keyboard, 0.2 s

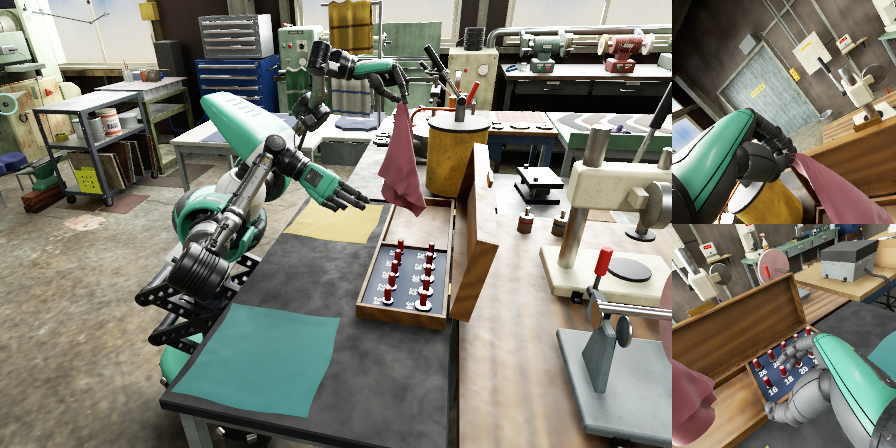R 33 425 921, 69 64 33, 43 0 -90, 54, tips 15 12 125, 23 81 126, 7 81 125, -10 40 66, -22 39 59. L 152 229 1059, 57 82 -1, -82 57 1, 0, tips 15 -46 123, 24 -53 126, 5 -50 124, -10 -43 56, -22 -42 51. Base. Camera 606, -2 47 88, 100 3 0

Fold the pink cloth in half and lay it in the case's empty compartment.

R> d2 r2 w14 e2 x5 index 0 -1 0 middle 0 -1 0 ring -1 0 0 little 1 1 0
